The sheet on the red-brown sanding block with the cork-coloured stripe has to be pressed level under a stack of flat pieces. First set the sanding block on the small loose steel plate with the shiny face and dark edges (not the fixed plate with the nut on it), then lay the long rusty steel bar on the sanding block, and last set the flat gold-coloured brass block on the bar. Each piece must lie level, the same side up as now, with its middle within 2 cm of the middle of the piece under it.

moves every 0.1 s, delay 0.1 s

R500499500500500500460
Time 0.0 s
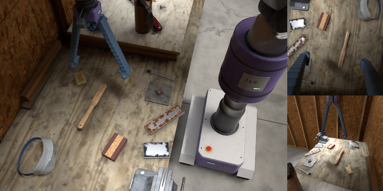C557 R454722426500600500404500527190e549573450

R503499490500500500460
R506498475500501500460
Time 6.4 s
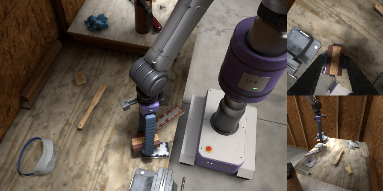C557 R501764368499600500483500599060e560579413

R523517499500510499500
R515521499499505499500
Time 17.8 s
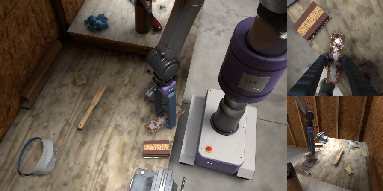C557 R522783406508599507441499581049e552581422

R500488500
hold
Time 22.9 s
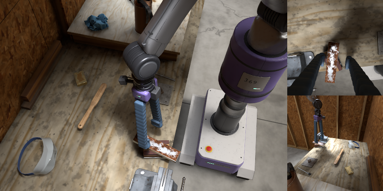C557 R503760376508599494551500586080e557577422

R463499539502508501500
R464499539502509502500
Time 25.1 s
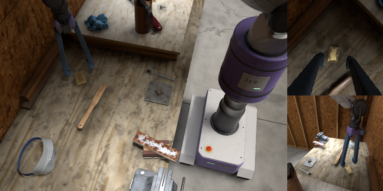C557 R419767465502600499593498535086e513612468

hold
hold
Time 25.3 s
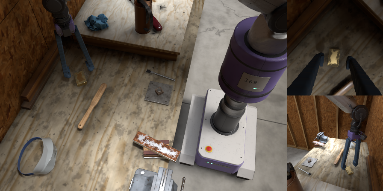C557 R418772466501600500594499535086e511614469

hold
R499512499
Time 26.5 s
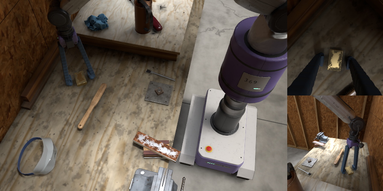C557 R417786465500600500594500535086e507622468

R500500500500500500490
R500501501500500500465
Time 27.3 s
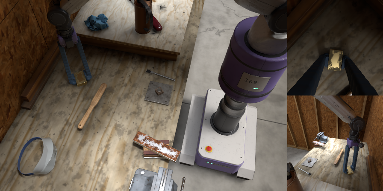C557 R417786465500600500594500535049e507622468

R500460500
R501449499500499500500
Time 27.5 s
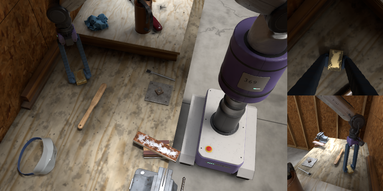C557 R418781465500600500594500535049e509619468

R508448492500497500500
R517454483500496499500
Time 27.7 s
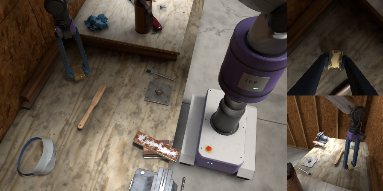C557 R418770465500600500593500536049e512614468

R527467473500494499500
R533479466500492499500
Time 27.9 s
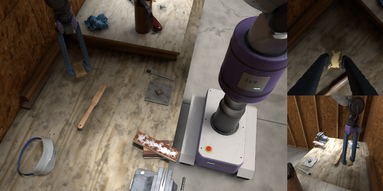C557 R422761460499600500592501539049e516606466

R536488463500491499500
R538492462500491499500
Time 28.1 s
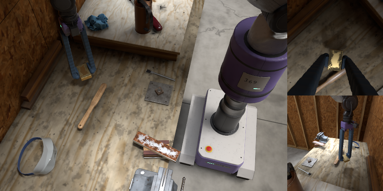C557 R430759452499600500589501545049e522599462

R538496462500492498500
R537496462499492498500
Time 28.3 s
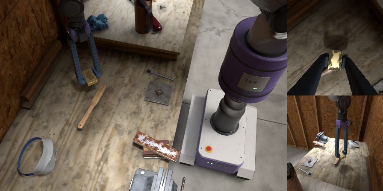C557 R438758444499600501586501551049e527594457

R536496462499492498500
R537497463499491499500
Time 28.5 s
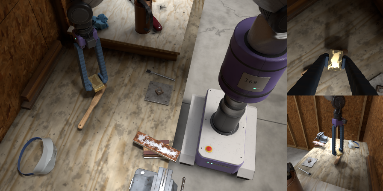C557 R445758435499600501583500556049e531590453

R537496462499491499500
R538496462499492499500
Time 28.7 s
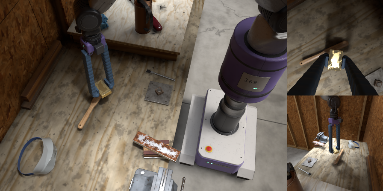C557 R453758427499600501579501562049e535586448

R537496463499492498500
R538497463500491498500
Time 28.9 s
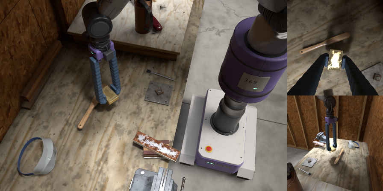C557 R461758419499600501575501566049e540583443

R537496463500491499500
R537497462499492499500
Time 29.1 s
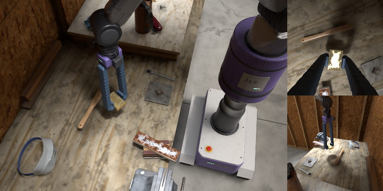C557 R469758410499600501570500571049e544581439

R537496462499492499500
R537497463499492498500
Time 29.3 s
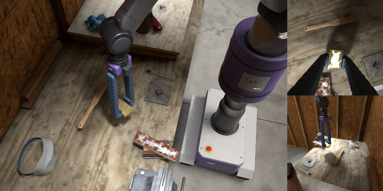C557 R477758402499600501566500575049e548578434

R538497462499492498500
R537496462499492499500
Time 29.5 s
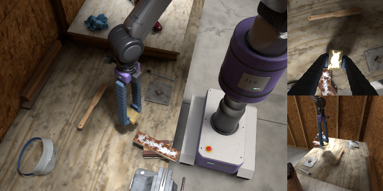C557 R485758394499600501561499579049e552577429

R538496463499492499500
R537497463499493499500
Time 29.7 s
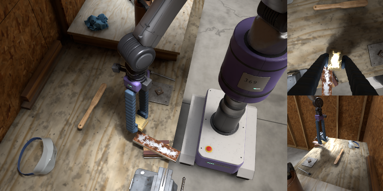C557 R493758385499600501556499583049e557576425

R536501464499495499500
R533503467498496499500
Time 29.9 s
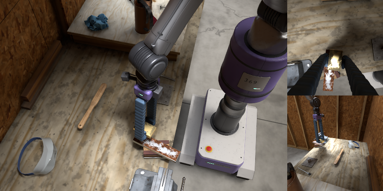C557 R501758377499600502552499586049e561575420

R526507475
R518509484
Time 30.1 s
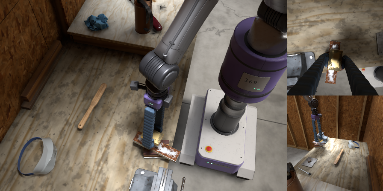C557 R508760370499600501549500587049e565574416

R509506492
hold
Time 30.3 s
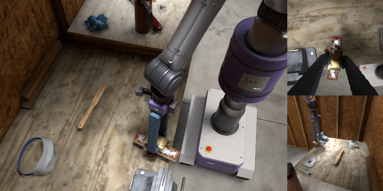C557 R511763367499600500549500587049e565575413

R499496501500500499500
hold
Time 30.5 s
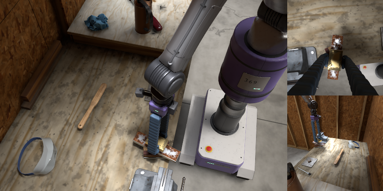C557 R511763366500600500549500587049e565576412

hold
R501503501
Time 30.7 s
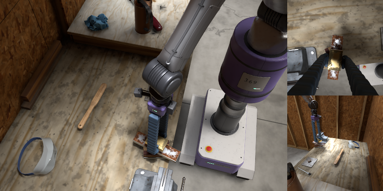C557 R510763366501600500549499587049e564576412

R501509501
R500512501
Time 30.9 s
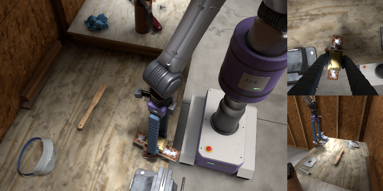C557 R511765367500600500549499587049e564577412

R500509501
R500505501
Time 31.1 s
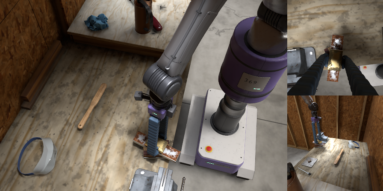C557 R511768366501600501549499587049e563579411

R500502501
hold
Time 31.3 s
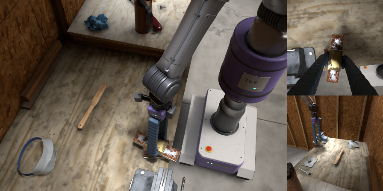C557 R511770367500600500549499587049e562580410

R500500501500500500531
hold
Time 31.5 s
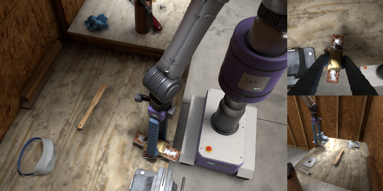C557 R511770367500600500549499587049e561580410

hold
hold
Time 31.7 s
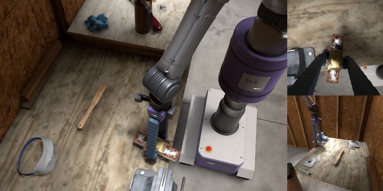C557 R510770367500600500549499587079e561580409

hold
hold
R501485500
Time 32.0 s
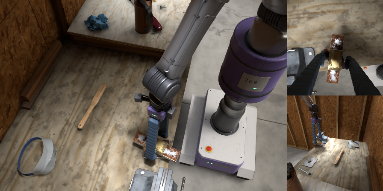C557 R510770367500600501549499587080e561580409

R501470500
R501459501
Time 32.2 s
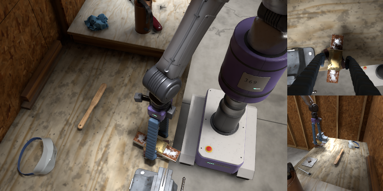C557 R510769366500600501549499587080e562579410

R500456502500500500500
R500455501
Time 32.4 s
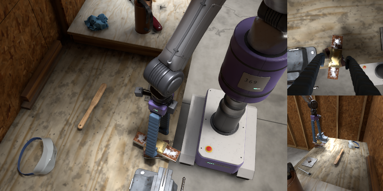C557 R511760366500600500549500587080e566575413

R501455501
R500461501
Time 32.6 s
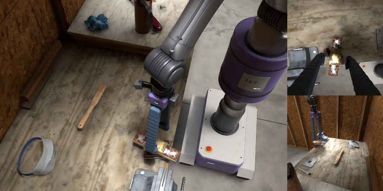C557 R511750367500600500549500587080e570570417

R500470501
R500483500
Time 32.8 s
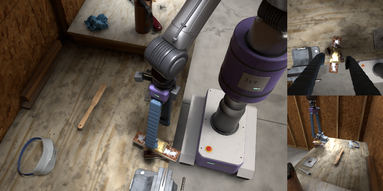C557 R511742367500600500549500587080e574567420

hold
hold
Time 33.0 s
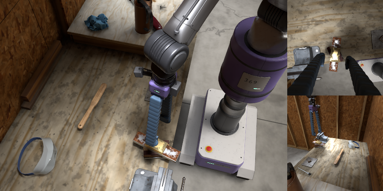C557 R511738367500600500549500587080e576566421

hold
hold
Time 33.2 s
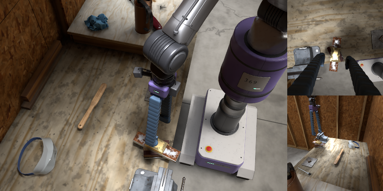C557 R511738366500600500549500587080e575566421

hold
hold
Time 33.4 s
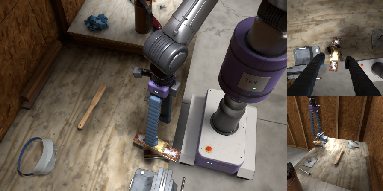C557 R511738366500600500549500587080e575566421

hold
hold
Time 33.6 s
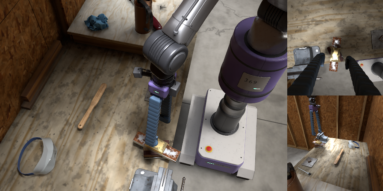C557 R511738366500600500549500587080e575566421

hold
hold
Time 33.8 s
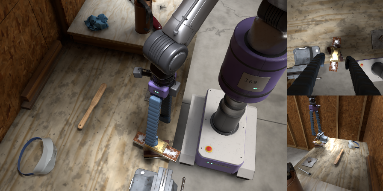C557 R511738367500600500549500587080e575566421

hold
hold
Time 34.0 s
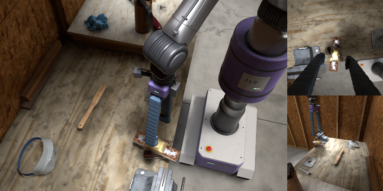C557 R511738366500600500549500587080e575566421

done
